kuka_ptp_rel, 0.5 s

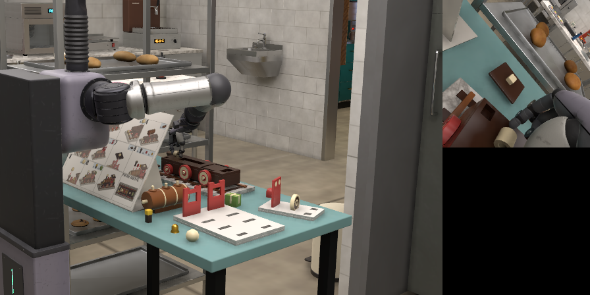R joints 99 27 67 95 -61 -36 -35, 466 82 86, 1 3 -100, 6 100 3, 19, tips 12 17 105, 13 61 106, 6 37 60, -8 34 54. Torso joints 829. Base. Camera -897 -1678 615, 65 73 -22, 75 -66 2

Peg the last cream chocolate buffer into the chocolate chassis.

PTP_REL {A1 5.21, A2 1.22, A3 -0.07, A4 2.79, A5 0.79, A6 -0.86, A7 5.05}
GRIP(19.6)
SET_middle({middle_x 0.0, middle_y -0.5, middle_z 1.3})
